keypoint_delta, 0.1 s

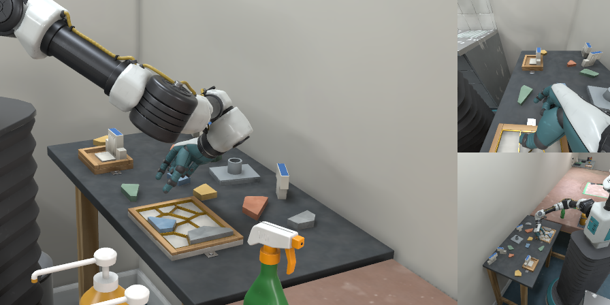R -119 695 1601, -56 80 -20, -28 5 96, 47, tips 15 5 124, 15 89 126, 6 44 74, -10 40 66, -22 39 60. Camera 764, 2 36 93, 100 -4 0

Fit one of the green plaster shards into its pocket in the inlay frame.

R505487535501498495518513507t500499500i500500500m500500500l500500500
